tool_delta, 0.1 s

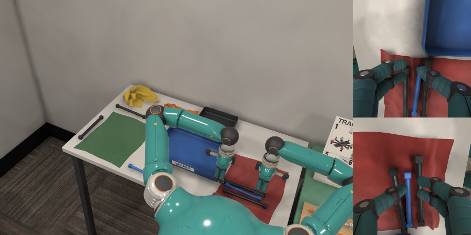R 396 1095 879, -4 99 -9, -44 -10 -89, 14, tips 0 -16 144, 12 15 146, -12 15 146. L 241 1093 944, 1 100 1, 45 -1 89, 15, tips 0 17 144, 12 -16 145, -12 -16 145. Base. Camera 1163, 3 64 77, 100 -5 0

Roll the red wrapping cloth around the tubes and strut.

R487480506495501498504t500498501i500501501m500502501 L503478501500500500495t500495499i500505499m500504499 B500500500
